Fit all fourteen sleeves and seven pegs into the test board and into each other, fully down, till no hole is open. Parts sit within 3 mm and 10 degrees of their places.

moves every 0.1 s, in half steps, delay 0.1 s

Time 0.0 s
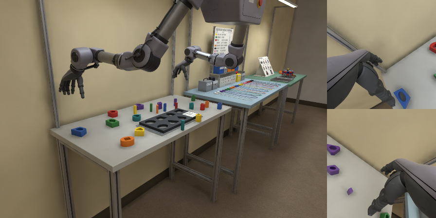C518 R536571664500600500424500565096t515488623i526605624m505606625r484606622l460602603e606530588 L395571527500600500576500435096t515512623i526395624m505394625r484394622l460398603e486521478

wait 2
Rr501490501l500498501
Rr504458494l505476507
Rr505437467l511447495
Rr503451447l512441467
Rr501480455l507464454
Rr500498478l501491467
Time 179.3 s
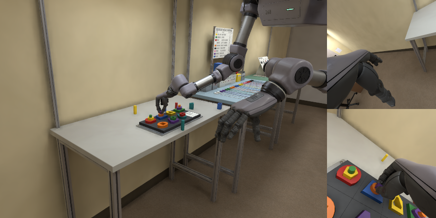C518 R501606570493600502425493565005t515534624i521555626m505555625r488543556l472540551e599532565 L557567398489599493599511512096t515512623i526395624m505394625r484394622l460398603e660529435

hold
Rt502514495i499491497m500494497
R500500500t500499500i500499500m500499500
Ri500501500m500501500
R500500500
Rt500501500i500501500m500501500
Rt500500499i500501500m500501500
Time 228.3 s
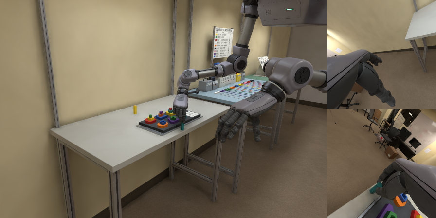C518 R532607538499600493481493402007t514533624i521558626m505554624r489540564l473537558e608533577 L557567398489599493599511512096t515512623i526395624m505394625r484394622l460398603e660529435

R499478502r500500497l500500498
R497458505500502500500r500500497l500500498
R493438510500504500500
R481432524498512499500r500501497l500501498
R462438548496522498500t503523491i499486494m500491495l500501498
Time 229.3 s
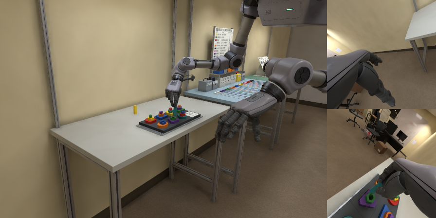C518 R521590553498599490460490409007t514534624i521558626m505553625r488542556l472539551e607530594 L557567398489599494599511512096t515512623i526395624m505394625r484394622l460398603e660529435

Rm500493496
R498502504
hold
R500500500
R501500498500502500500
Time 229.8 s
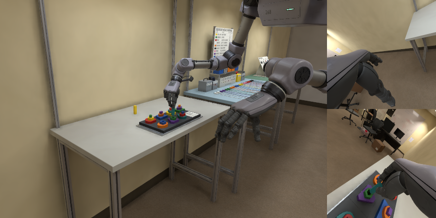C518 R519592555498599490457490410007t514533624i521558626m505553625r488543555l472540551e606530595 L557567398489599493599511512096t515512623i526395624m505394625r484394622l460398603e660529435

R501502498501506498500
R502504501502508496500
R502504501504508497500
R503506499504508497500
R501510498
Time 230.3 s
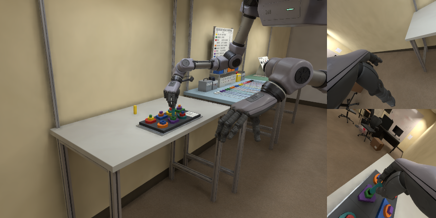C518 R519592555499600491453492412007t514534624i521558626m505553625r488543556l472540551e607530594 L557567398489599493599511512096t515512623i526395624m505394625r484394622l460398603e660529435

R500512500
R499512502
R500510500
R500510500
R500510500
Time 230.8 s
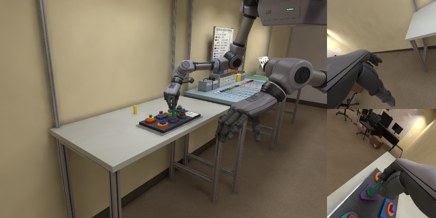C518 R519595555500600492451493413007t514534624i521558626m505553625r488543556l472540551e607531592 L557567398489599493599511512096t515512623i526395624m505394625r484394622l460398603e660529435

R500512500
R500512500
R500512500
R500510500
R500510500
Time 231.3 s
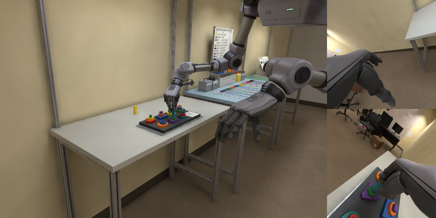C518 R519598555500600492451493413007t514534624i521558626m505553625r488543556l472540551e606531591 L557567398489599493599511512096t515512623i526395624m505394625r484394622l460398603e660529435

R500512500
R500512500i499486494m500494497
R500512500
R500512500
R500512500
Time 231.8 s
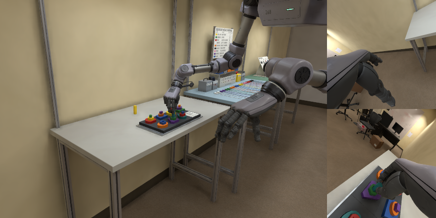C518 R519601555500600492451493413007t514533624i521557625m505553625r488543556l472540551e606531590 L557567398489599493599511512096t515512623i526395624m505394625r484394622l460398603e660529435

R500510500
R500510500
R500512500
R500512500
R500512500
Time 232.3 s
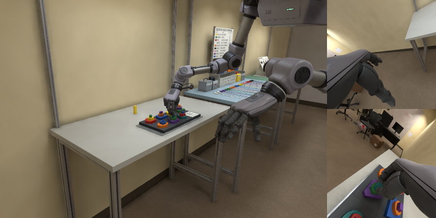C518 R519604555500600492451493413007t514533624i521557625m505553625r488543556l472540551e605531589 L557567398489599493599511512096t515512623i526395624m505394625r484394622l460398603e660529435

R502508501
hold
hold
R499500502
hold
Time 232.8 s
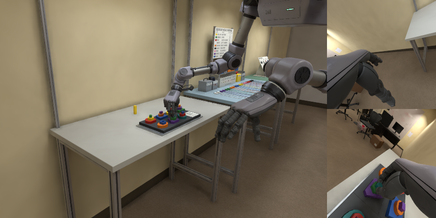C518 R519605555500600492451493413007t514533624i521557625m505554625r488543556l472540551e604531589 L557567398489599493599511512096t515512623i526395624m505394625r484394622l460398603e660529435

Rt502510497i499493498m500497499
R500498500t500499500i500499500m500499500
Ri500501500m500501500
hold
Rt500500499i500501500m500501500
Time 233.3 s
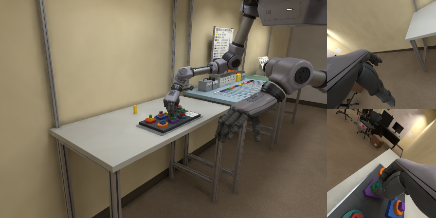C518 R519605555500600492451493413010t514531625i521559626m505554625r488543556l472540551e604531589 L557567398489599493599511512096t515512623i526395624m505394625r484394622l460398603e660529435

Rt500499500i500501500m500501500
Rt500496500i500505500m500506500
Rt500493500i501508499m500512500r500498505l500499504
R500496500t501495500r500497506l501498506
R500488500t501498500r500498507l501498507
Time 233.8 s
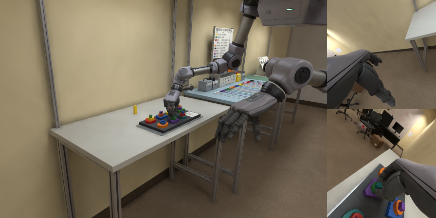C518 R519605555500600492451493413020t514527624i522564626m505561625r488542557l472540552e604531589 L557567398489599493599511512096t515512623i526395624m505394625r484394622l460398603e660529435

R500478500r500500505
R500466500t500501500r500500504l500500503
R500464500
R500472500
R500484500r500500501
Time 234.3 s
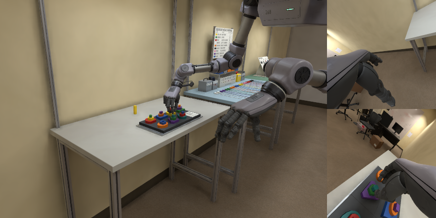C518 R519599555499600492451493413027t515526624i522568625m505567625r489540565l473538559e606531591 L557567398489599494599511512096t515512623i526395624m505394625r484394622l460398603e660529435

hold
R500498500
hold
hold
B504498504
B515491514
